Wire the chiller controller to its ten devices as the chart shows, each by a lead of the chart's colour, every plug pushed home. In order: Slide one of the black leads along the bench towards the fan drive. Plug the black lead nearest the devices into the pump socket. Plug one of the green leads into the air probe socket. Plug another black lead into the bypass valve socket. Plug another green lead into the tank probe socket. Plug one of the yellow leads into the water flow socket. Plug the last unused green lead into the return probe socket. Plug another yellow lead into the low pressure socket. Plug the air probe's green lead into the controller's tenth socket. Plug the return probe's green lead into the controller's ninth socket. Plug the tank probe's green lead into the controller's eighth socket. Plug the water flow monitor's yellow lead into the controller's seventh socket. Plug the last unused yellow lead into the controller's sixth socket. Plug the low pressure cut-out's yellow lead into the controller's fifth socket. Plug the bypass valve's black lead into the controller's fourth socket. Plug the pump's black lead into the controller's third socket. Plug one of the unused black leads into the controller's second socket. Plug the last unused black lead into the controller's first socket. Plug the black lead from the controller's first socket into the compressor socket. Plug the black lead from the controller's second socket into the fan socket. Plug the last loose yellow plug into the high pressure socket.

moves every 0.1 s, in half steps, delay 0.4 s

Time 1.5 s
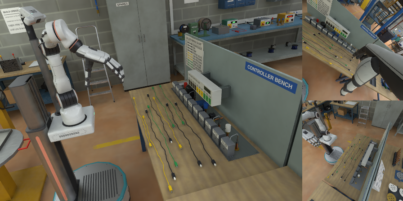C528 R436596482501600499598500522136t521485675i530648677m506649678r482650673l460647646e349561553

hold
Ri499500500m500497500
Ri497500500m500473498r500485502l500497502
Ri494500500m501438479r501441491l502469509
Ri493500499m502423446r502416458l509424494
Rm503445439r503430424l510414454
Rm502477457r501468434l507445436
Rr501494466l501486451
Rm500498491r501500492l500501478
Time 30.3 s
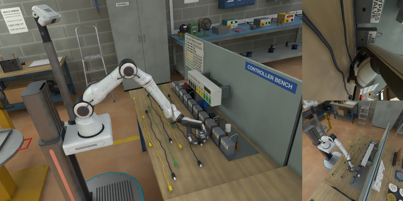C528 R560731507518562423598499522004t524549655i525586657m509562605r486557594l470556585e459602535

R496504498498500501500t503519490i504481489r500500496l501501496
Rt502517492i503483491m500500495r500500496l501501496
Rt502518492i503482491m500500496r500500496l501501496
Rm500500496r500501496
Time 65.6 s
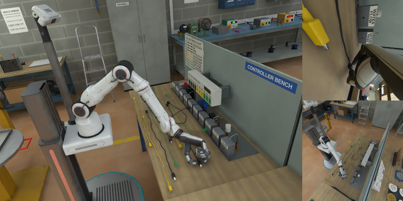C528 R550729462512562423599500516010t524544655i525590657m509562605r486557593l470555585e456597511

R499500498
R499502498
R497504500
R498504501
R498502501t501508500i501495500
Rt501508500
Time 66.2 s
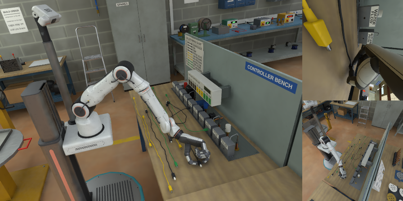C528 R550730462513562423599500516010t524544655i525590657m509562605r486557593l470555585e457597511

R497502500i501494500
Ri501494500
Rt501501498i501495498l501501499
Rt502509495i502489494m500500496r500500497l501501497
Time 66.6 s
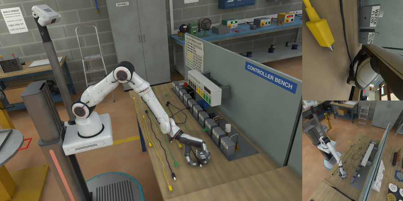C528 R550731462513562423599500516006t524547655i525588657m509562605r486557593l470555585e457598511

Rt502516491i503483489m500499495r500500496l501501496
Rt502518491i503482490r500500496
Rt503518491i504481490m500500495r500500496l501501496
Rm500500495r500500496
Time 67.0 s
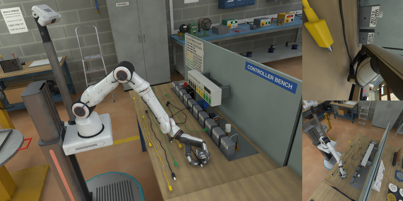C528 R551731462513562423599499516002t524550654i525585657m509562605r486557593l470556584e457598511

Rr500501496l501501497
Rm500500496r500501496l500501497
Rm500500496r499501496l500500497
R497494500500500500500m500500496r499501496l500501497
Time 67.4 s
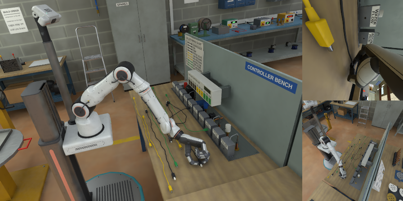C528 R551731462513562423599499516000t525551653i526584656m509561598r486557588l470557579e457598511

R496488501m500501497r499501497l500501497
R495476504498500501500t502516493i501482491m500501497r500501497
R495464507498498501500t502512495i501486493m500501497r500502497l500501498
R495450518499492498500t501508497i501490495m500501497l499501498
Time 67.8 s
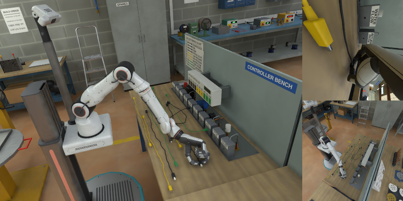C528 R551730462513562423599499516000t525552653i527584656m509561593r486558583l470558575e457598511

R491444532497486497500t501507497i502491496m500502498
R488438547496480495500m500502500r499502499
R487432562496474495500t502509496i502489494m500501501r499501500l501500501
R485430568496470493500t502511495i502487493
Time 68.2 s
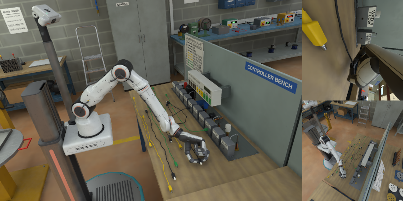C528 R550725463514561422598500517001t524551654i526584657m509562589r486560579l469559572e453592512

R482428571498468491500t502513494i502485492
R482428571498468491500t502515493i503484491
R485424571496468490500t502517492i504482490
R485430571499468490500t502518491i504481489
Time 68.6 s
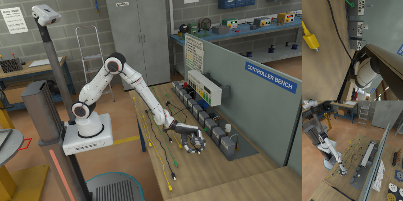C528 R549711475530558424594497534002t525551654i526584657m509564588r485561579l468560572e442581516

R482436574501466492500t502519491i503480489
R481452578499466493500
R482470582499464496500
R483490587500462500500
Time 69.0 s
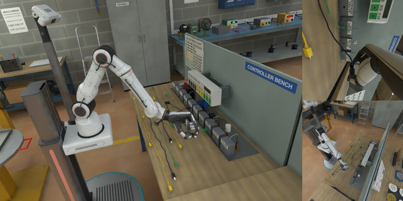C528 R547695491551553432583492556001t525551654i527583657m509564589r485561579l468560572e429572518

R483508590501462504500
R481526588501464507500
R481534588502464509500
R481536588502462509500
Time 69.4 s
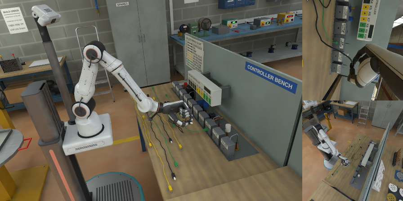C528 R544685509569549447565489575001t524551654i527583657m509564589r485561579l468560572e420567519

R484536585502462509500
R484538585501462510500
R484536585501464510500
R487534583501464510500
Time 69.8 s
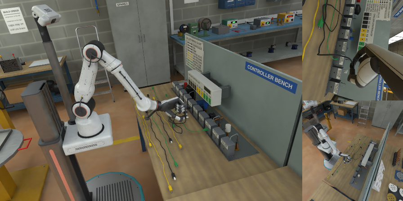C528 R541691529578553466544492590001t524551654i527583657m509564589r485561579l468560572e423569521

R493534580502462509500
R505538575501462507500
R524540567498464507500
R540536552498468504500
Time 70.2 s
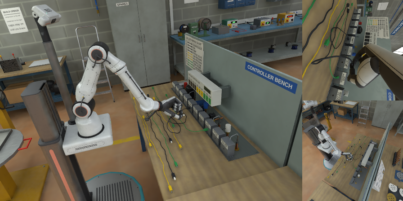C528 R538699549580558487519496598001t524551654i527583657m509564589r485561579l468560572e429572523

R549532537497472500500t504519491i502480488
R545524524497480500500
R533514514499488498500
R518506505500492500500
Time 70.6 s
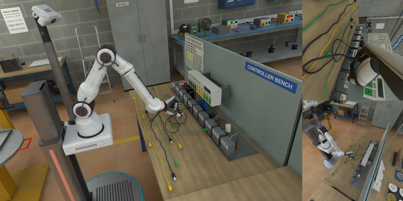C528 R541708566578562506493498600001t524551654i527583657m509564589r485561579l468560572e440580525

hold
R502498499502500499500
Rt502515493i503483491l501500500
Rt502511495i502488493m500500498r500501498l500500499
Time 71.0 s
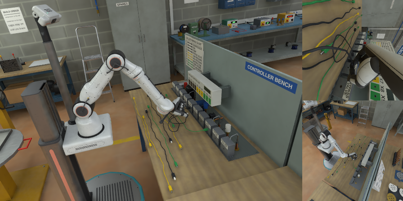C528 R549713571577562515480501598002t525551654i526583657m509564589r485561579l468560572e448586525

R502502496t502508497i502490495m500500499
R508506491r500501499
R517514480m500500501l501500501
R531524468
